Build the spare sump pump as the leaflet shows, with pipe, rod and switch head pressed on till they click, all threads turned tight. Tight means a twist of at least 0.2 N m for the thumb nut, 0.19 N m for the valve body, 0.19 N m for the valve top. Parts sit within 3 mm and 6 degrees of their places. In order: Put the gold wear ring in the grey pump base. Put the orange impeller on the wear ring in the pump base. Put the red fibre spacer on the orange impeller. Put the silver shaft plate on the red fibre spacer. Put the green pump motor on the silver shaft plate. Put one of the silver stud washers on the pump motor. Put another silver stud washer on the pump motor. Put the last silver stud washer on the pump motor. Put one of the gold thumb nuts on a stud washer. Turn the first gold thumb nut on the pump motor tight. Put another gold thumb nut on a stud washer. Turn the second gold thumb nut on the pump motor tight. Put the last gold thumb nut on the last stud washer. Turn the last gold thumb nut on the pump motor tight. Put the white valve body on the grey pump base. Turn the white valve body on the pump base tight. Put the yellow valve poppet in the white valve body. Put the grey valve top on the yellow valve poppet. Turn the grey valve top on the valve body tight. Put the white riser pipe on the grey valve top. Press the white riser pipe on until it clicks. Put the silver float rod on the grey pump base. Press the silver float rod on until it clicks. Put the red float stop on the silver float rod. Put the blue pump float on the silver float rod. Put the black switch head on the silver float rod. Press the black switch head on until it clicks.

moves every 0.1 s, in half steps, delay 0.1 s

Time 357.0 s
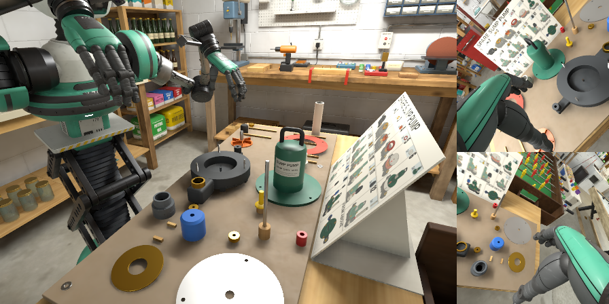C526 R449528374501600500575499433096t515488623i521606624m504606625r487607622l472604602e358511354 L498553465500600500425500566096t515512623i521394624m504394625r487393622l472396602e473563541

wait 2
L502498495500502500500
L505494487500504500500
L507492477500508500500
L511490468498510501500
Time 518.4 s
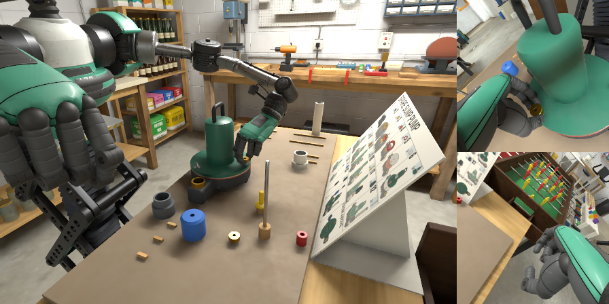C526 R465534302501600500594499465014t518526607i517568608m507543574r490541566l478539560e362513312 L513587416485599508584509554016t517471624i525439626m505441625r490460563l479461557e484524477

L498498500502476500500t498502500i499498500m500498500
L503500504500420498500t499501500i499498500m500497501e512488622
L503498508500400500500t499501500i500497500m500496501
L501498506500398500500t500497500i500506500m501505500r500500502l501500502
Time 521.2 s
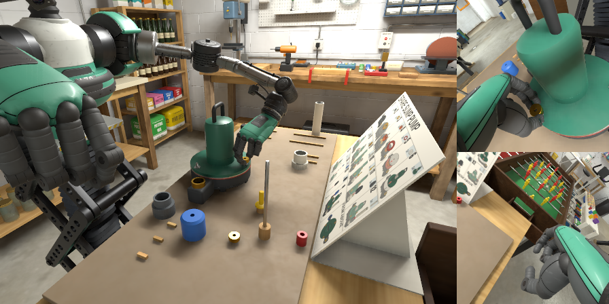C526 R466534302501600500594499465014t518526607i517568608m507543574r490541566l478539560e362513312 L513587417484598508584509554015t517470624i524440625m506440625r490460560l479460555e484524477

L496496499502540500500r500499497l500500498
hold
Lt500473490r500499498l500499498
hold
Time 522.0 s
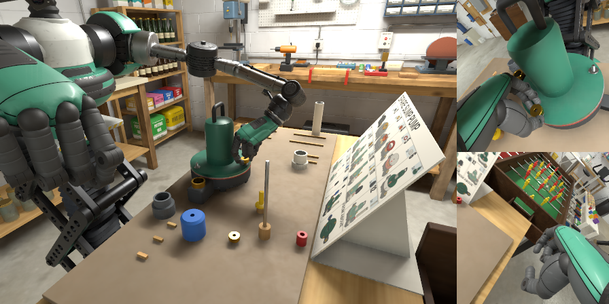C526 R465534302501600501594499465014t518526607i517568608m507543574r490541566l478539560e362513312 L512587416486598511592509538019t517473625i524439625m506440625r490459558l478460553e482525469

Lt500501500i500498500m500497500
Lt500501500i500497500m500497500
L500500500t500502499i500497500m500497500
Lt500502499
Lt500501500i500498500m500497500r500500502l501500501
Lt499499500i500498500r500502503l501501504
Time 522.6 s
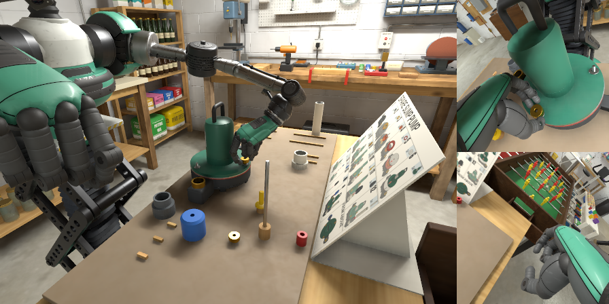C526 R465534302501600501594499465014t518526607i517568608m507543574r490541566l478539560e362513312 L512587416486598511592509538025t517476624i524435625m506436625r490459558l478460553e482524469

L500500502500478500500m500498500r500501506
L502500502500438498500t498498500i499499500l500500502e519492600
L503498504498410498500m500499500l500500502
L501498506498400500500
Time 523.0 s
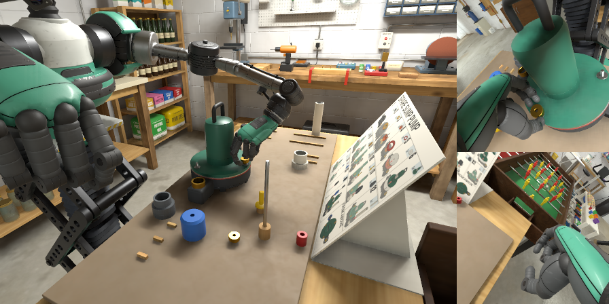C526 R465534301501600501594499465014t518526607i517568608m507543574r490541566l478539560e362514312 L513587416484598508577507564026t515475624i524433625m506433625r490461564l479461556e485524486

L501496506498396500500t500500501i500505500m500505500r500499502l500500503e490484637
L501498504498396498500t501500500m500505500
L498496500496420499500t500501500i500505500
L498496498496458501500i500505500m500505500
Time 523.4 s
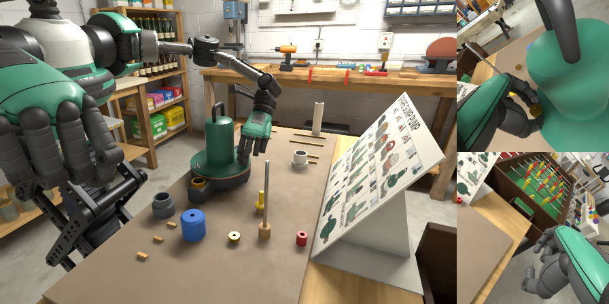C526 R465534302501600501594499465014t518526607i517568608m507543574r490541566l478539560e362514312 L513587417484599495514507599022t515474625i524437625m506437625r490460566l478461559e481520510

L500498500498508500500i500505500e503498491
L502502500500560500500t500499500i500505500m500505500e515512441
L500502498500592500500t500494499i499503499m500502499
L498502498500602502500t501483496i498508497m500506497r500500498l501500498
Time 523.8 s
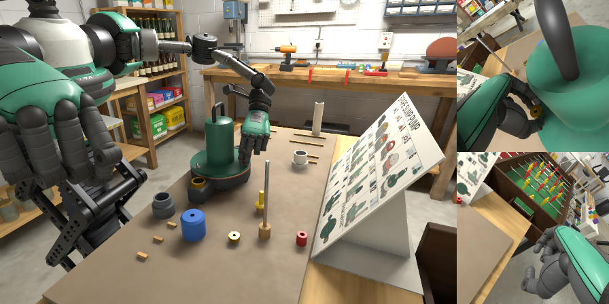C526 R465533302501600500594499465014t518526607i517568608m507543574r490541566l478539560e362514312 L513586416483599497533508594019t515475624i524440626m506441626r490460566l478461559e483522500

L498500498502602502500t501485496i499506497m500504497e505510358
L498500498502602500500t500492498i500501498m500499499r500500499l501500499
L498498500t500499500i500495500m500493501r500500501l500500501
L498498500502478500500t499502501i500494500m500492501r500500502l500500502
